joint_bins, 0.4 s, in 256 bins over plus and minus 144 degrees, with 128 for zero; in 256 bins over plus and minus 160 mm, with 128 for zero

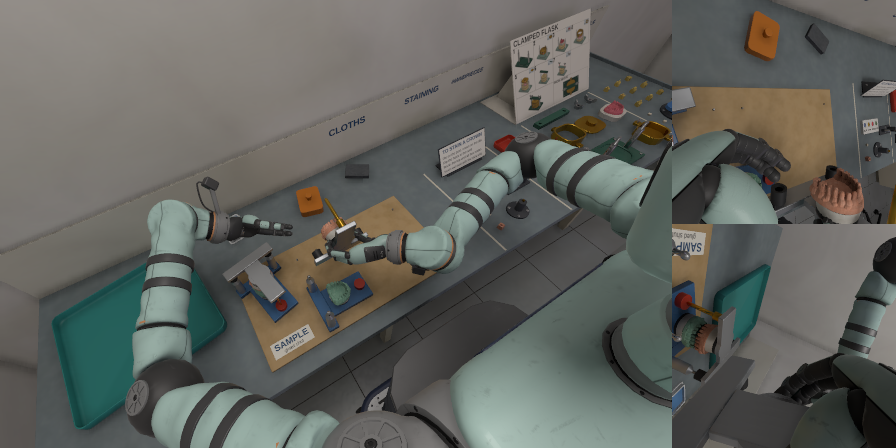R joints 65 32 -86 125 7 -75 39, 401 69 257, 92 7 -40, -3 99 11, 47, tips 14 10 105, 20 70 105, 6 69 105. L joints 51 51 -38 73 153 -106 95, 471 171 299, -59 -80 -9, -44 24 86, 66, tips 13 0 104, 20 -78 105, 5 -78 105. Torso joints 394. Base. Camera 63 234 827, 54 -25 -80, -50 -86 -8

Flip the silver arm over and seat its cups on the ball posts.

123 126 132 127 128 127 134 101 128 128 128 128 128 128 128 128 128 128 128 128 128 128 128 128 208 128 128 128 128 128 128 128 128 128 128 128 128 128
